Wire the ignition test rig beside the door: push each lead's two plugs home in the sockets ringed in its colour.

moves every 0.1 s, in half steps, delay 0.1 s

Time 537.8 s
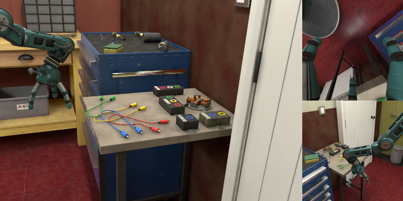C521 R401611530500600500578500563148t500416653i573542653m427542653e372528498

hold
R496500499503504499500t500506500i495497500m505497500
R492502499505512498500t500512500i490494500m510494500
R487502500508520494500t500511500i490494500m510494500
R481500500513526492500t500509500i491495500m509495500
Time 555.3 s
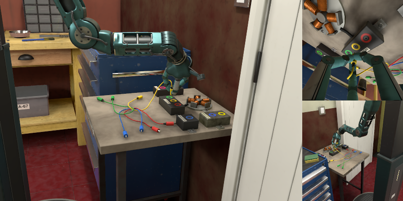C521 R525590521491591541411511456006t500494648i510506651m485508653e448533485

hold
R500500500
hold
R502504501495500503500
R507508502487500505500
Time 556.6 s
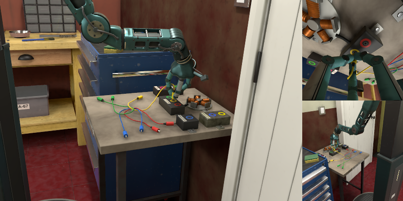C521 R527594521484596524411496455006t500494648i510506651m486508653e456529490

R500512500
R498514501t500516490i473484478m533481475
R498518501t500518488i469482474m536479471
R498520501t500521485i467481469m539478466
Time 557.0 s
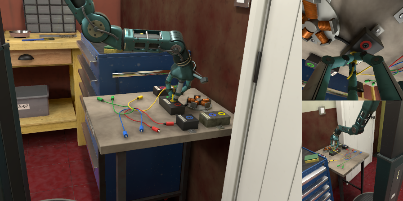C521 R527596521484596524411496455006t500494648i510506651m486508653e457528490

R496522499t500522484i465480467m540477464
R496528499
hold
hold
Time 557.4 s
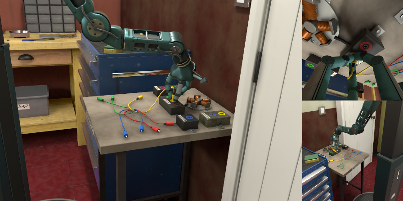C521 R527597521485596525411497455006t500495648i510506651m485508653e457528490

R498512501
R500500500
R500498500
hold
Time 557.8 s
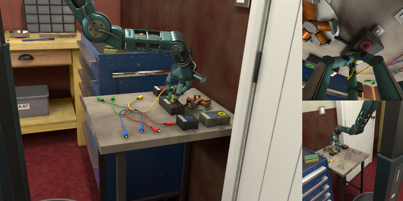C521 R527597521483596524411496455005t500495648i510506651m486508653e457528490

hold
Rt500519487i468481471m537478469
Rt500512492i475486480m530483478
Rt500498500i492496494m513493492
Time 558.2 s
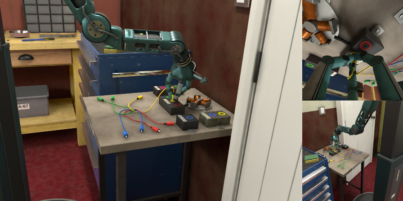C521 R527597521484596524411496455006t500495648i510506651m486508653e457528490

R500498500t500487504i506503501m499500499
Rt500486505i508505502m497502500
Rt500486505i508505502
Rt500495502i505503501m498501500
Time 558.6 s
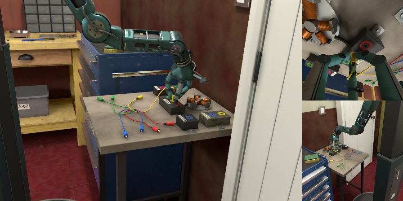C521 R527596521484596524411496455020t500482652i515509652m483510653e457528490

Ri501501500
R500496500t500502499
R500486500m500500499
R500474500500498500500
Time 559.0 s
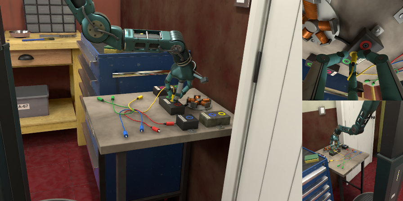C521 R527596521484596524411496455025t500480653i518510653m482511653e457528490

R499458498498496499500
R498444494495494497500m501500500
R497436488492486494500
R497432480487476491500
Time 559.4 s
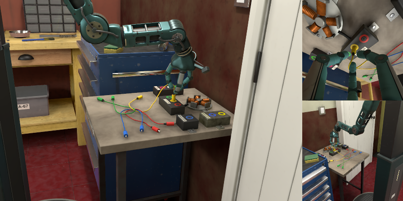C521 R527587521485596522412497453024t500480652i518510653m482510652e455529489

R497448472485472489500
R498468468486470487500
R497480466486470487500
R499482465486470487500
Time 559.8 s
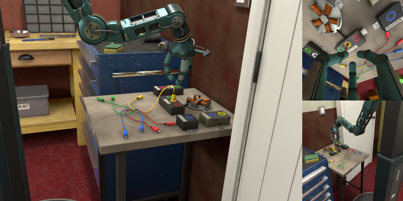C521 R527575514492599508425499434023t500480652i518510653m483510652e454530489

R499484465486470487500
R500486467486470487500
R501490471486470487500
R501492471486470487500
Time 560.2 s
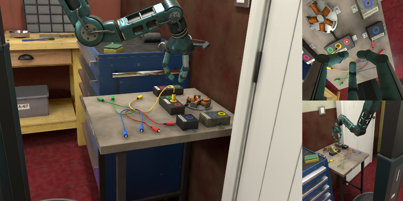C521 R527572506502600497442498419023t500480652i518510653m483510652e452531487

R501494473486470487500
R502496475488470485500
R502500475488470485500
R502502477488470487500
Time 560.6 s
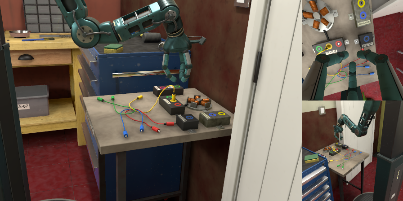C521 R528571500513599489459495409023t500480652i518510653m483510652e450532486

R503506479490470486500
R503510481490470484500
R504514483490470484500
R502516485490468484500
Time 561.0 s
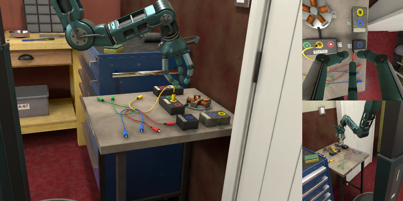C521 R529572495529595486483490402023t500480652i518510653m483510652e446534484

R503518487490468484500
R503522489490470484500
R501526489492470484500
R500528492492470484500
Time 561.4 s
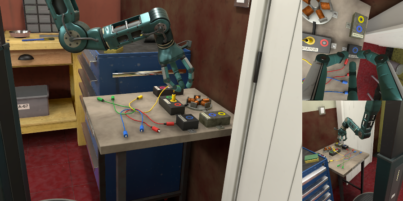C521 R530577492544589487505483401023t500480652i518510653m483510652e441535483

R500528494492470484500
R500530494492470484500
R499534496491470482500
R499538498493470481500
